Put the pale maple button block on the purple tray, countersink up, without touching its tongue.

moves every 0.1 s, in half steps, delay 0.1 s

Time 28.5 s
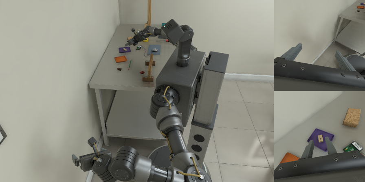C538 R472723713441561553567499574038e568670648 L444690387450554567586525544110e541671341

R515472486
R508486492
hold
hold
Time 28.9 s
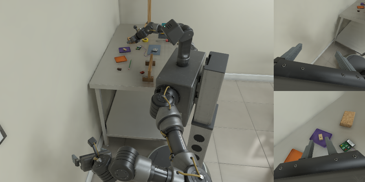C538 R476716709441561553567499574038e574667648 L444690387450554567586525544110e541671341

R500500500
hold
hold
hold
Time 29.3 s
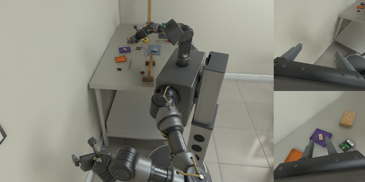C538 R476716709441561553567499574038e574667648 L444690387450554567586525544110e541671341

hold
hold
hold
hold
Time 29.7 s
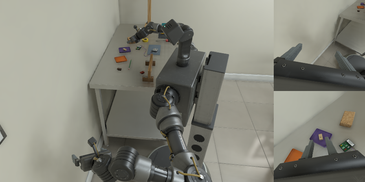C538 R476716709441561553567499574038e574667648 L444690387450554567586525544110e541671341

done
